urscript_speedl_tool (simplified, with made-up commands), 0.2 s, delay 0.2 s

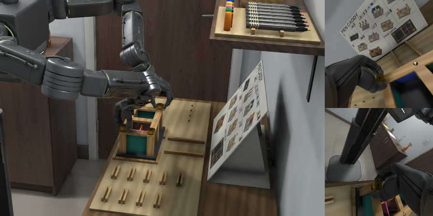R -95 749 1379, 0 100 0, -64 0 77, 24, tips 13 21 104, 20 58 105, 5 58 105, -8 33 56, -18 33 50. L 22 748 1544, 0 100 0, -100 0 -6, 21, tips 13 -21 104, 20 -54 105, 5 -56 105, -8 -34 55, -18 -33 50. Base. Camera 868, 2 44 90, 100 -4 0

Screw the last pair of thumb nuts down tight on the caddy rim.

right: speedl(in_tool([-0.002, 0.001, 0.002, -0.03, 0.01, 1.91]), a=5)
right: rq_move(234)
right: set_thumb([0.005, 0.019, -0.004])
right: set_index([0.000, 0.004, 0.001])
right: set_middle([0.000, -0.031, -0.004])
right: set_ring([0.000, 0.005, -0.005])
right: set_little([-0.001, 0.000, -0.006])
left: speedl(in_tool([0.003, 0.006, 0.002, -0.04, -0.01, 1.84]), a=5)
left: rq_move(244)
left: set_thumb([0.001, -0.005, 0.004])
left: set_index([0.001, 0.007, 0.004])
left: set_middle([-0.004, 0.010, 0.003])
left: set_ring([0.000, 0.000, -0.007])
left: set_little([0.005, 0.000, -0.005])
set_base([0.000, 0.000, 0.00])
